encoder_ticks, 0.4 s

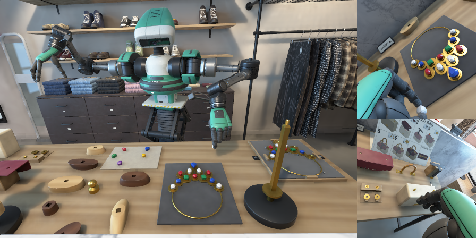R joints 94 83 -52 115 -105 97 -134, 448 -391 312, 0 0 -100, 94 -34 0, 96, tips 15 -12 123, 21 106 124, 4 106 125, -13 107 122, -28 104 102. L joints 111 93 -112 121 56 -58 55, 465 395 71, 0 -1 -100, -96 -27 0, 3, tips 15 -34 124, 15 -60 126, 6 -44 64, -10 -42 57, -21 -41 52. Torso joints 247. Base. Camera 1066 452 421, -88 -29 -38, -31 95 -3
3113,2991,1455,3351,858,3156,518,96,15,-12,123,21,106,124,4,106,125,-13,107,122,-28,104,102,3307,3102,772,3425,2682,1387,2673,3,15,-34,124,15,-60,126,6,-44,64,-10,-42,57,-21,-41,52,247,0,0,2048

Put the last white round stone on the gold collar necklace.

3115,2989,1456,3351,858,3159,517,96,15,-12,123,21,106,124,4,106,125,-13,107,122,-28,104,102,3378,3221,740,3321,2785,1435,2433,0,16,-41,122,17,-52,124,6,-44,65,-10,-42,57,-21,-41,52,246,0,0,2048
